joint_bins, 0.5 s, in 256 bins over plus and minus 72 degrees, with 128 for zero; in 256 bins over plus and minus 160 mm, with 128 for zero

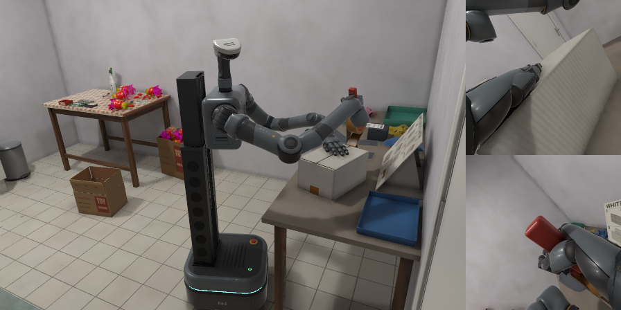R joints 61 35 -34 80 135 -50 21, 600 90 375, -58 81 -5, 80 58 13, 0, tips 18 44 119, 24 36 76, 6 34 77, -12 27 75. L joints 26 34 -28 109 77 -56 -33, 550 -2 100, 12 -42 -90, -25 86 -44, 27, tips 53 -105 73, 33 -143 96, 6 -153 101, -22 -144 97. Torso joints 583. Base. Camera 325 -1571 820, -15 90 -40, 99 14 -5

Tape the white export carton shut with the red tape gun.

123 131 132 135 133 131 121 0 128 128 128 128 128 128 128 128 128 128 128 128 128 128 128 128 128 128 128 61 128 128 129 128 128 128 128 128 128 128 127 127 128 128 128 128
